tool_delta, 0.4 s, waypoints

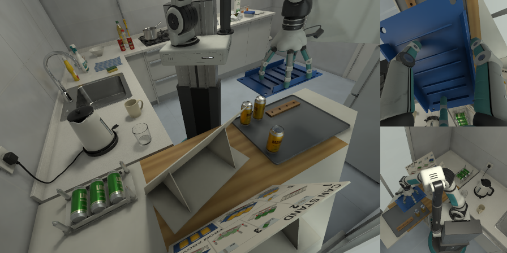R 303 325 613, 0 100 0, -74 0 -68, 147, tips 0 -81 150, 84 -27 147, 53 71 147, -43 60 150, -87 -28 146. Camera 637, -9 67 74, 99 13 0

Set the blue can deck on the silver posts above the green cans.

R424633479500499499485t500500500i493501502m495494503r499500501l511504504
